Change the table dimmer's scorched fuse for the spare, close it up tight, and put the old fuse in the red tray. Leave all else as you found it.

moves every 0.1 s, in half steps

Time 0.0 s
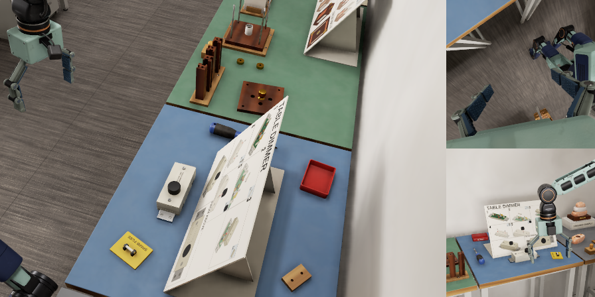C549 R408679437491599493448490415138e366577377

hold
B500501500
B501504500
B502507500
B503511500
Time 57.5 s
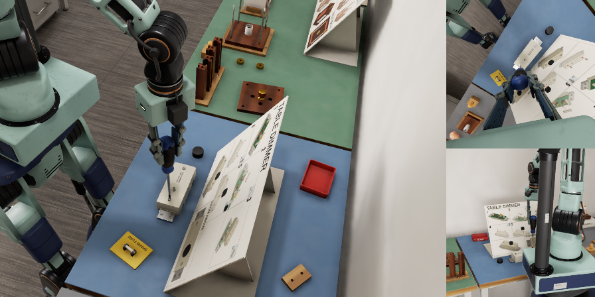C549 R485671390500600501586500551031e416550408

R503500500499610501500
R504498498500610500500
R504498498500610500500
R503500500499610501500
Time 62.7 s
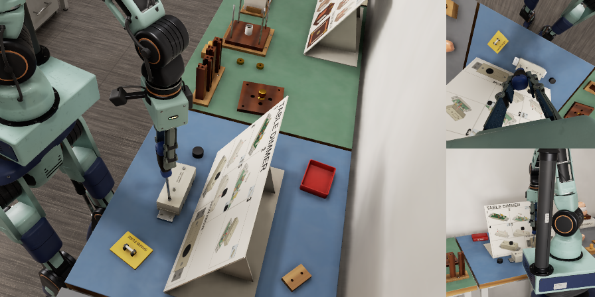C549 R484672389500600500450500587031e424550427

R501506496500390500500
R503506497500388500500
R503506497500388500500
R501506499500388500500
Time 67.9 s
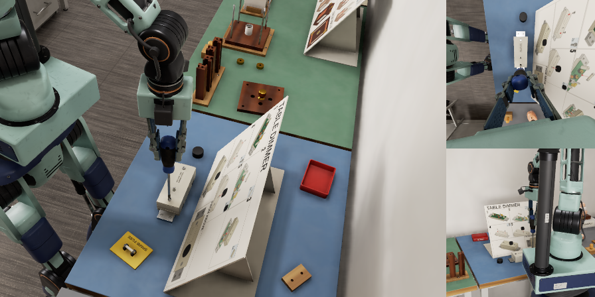C549 R485670390500600500599500489031e416550409

R503500500500602500500
R501500499500604500500
R503500497499604501500
R503500497500604503500
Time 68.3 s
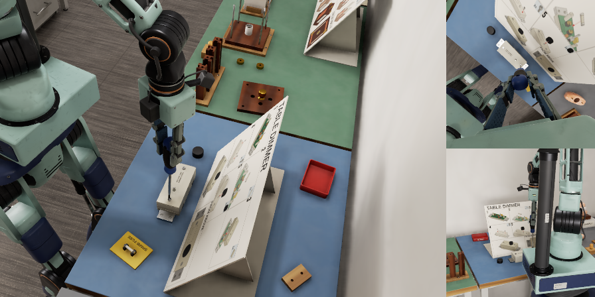C549 R485670389500600500562500422031e417550410

R500500497500604500500
R500500497500604500500
R499500499500604500500
R500500497500604500500
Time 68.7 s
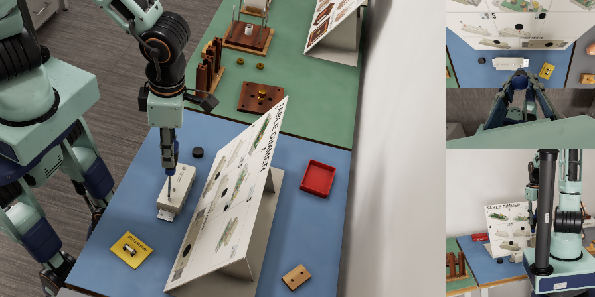C549 R485670389500600500488500401031e418550411

R500500497500604500500
R499500499500602500500
R499500499500602500500
R496498499500604500500
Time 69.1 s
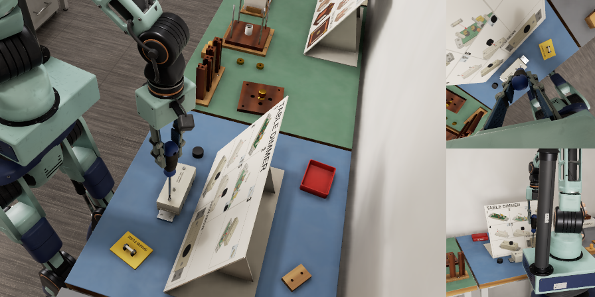C549 R485670388500600500422500437031e418550412

R496498499499604501500
R497500500499604501500
R499500501500604500500
R497500503500602500500
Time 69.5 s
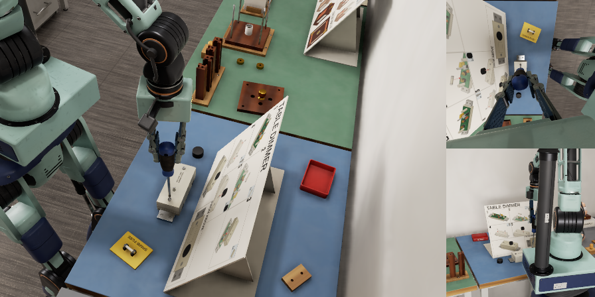C549 R485670388500600500401500512031e418549413

R496500502500596500500
R499500501500560500500
hold
hold
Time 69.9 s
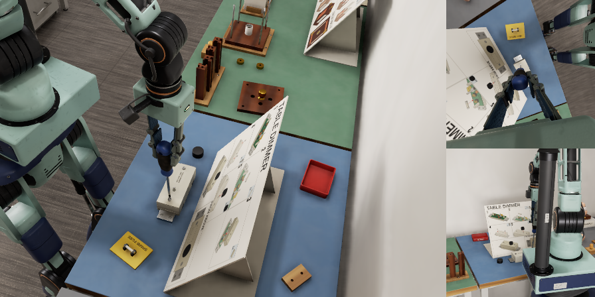C549 R484670389500600500411500547031e418549414

R500500500500500500500
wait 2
R500500497
R500502497
R500508497
R499514499500494500500
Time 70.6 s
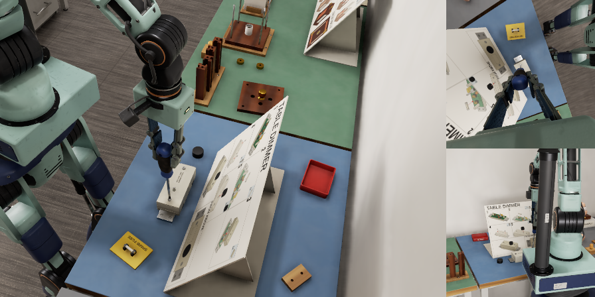C549 R484671388500600500411500546031e418549413

R501510499500458500500e504502487
R501506499500420500500e501502487
R503506497500402500500
R503506500500398500500
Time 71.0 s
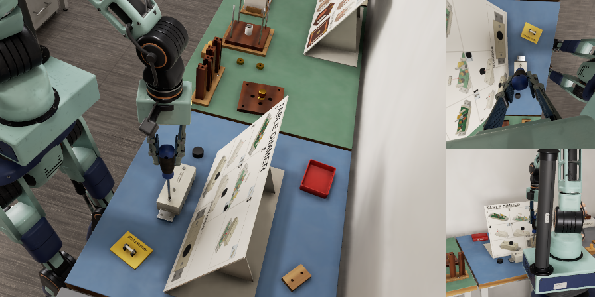C549 R485672388500600500401500489031e418550411

R503506500500398500500
R503506500500398500500
R503506500500396500500
R501506501500398500500
